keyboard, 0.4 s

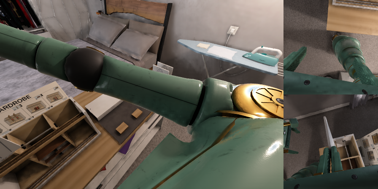R -466 179 107, -42 77 -48, -75 0 66, 5. L -401 350 -119, 0 100 0, 73 0 68, 110. Base. Head -43 46. Camera 1482, 0 72 69, 100 0 0

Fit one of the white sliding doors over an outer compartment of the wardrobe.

R> a9 f15 s9 q1 x5
